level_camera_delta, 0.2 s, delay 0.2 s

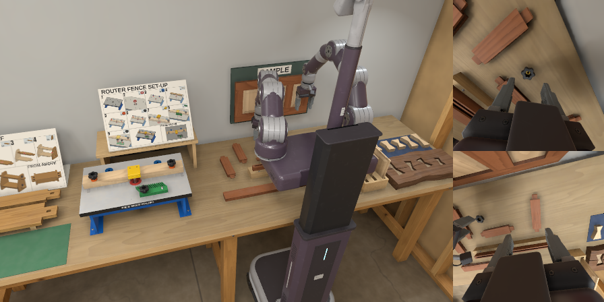R 435 915 1634, -1 100 1, 97 1 26, 68. L 191 1072 1575, -1 100 1, 51 -1 86, 57. Base. Camera 1173, 0 60 80, 100 -1 0

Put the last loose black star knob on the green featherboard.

R500500501500500500500 L502513497500498499500 B500500500
